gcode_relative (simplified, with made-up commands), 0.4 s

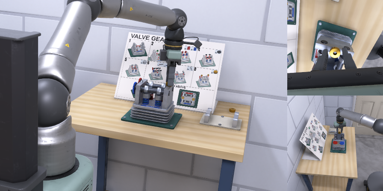R 642 -171 153, 0 0 -100, -93 -36 0, 33. Camera -808 -461 545, 92 24 -29, 28 -96 8

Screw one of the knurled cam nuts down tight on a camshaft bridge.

G91 G1 X0.4 Y0.2 Z0.2 A0.0 B0.0 C46.5 S33.4
